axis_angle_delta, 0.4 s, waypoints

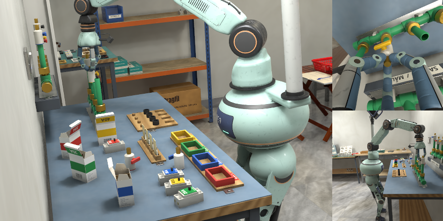R 524 -369 212, 6 0 -100, 78 63 5, 8, tips 0 -12 145, 10 6 145, -11 6 146. Base. Camera 672 1447 574, -23 -92 -30, -96 26 -8

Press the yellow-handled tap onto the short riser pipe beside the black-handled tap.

position: 0.0 0.0 -0.1; rotation: 0.44 0.90 0.03 1.2; gripper: 0.0; thumb: 0.0 1.0 -0.5; index: -1.3 -0.7 -0.7; middle: 1.5 -0.8 -0.8
base: 0.0 0.0 0.0
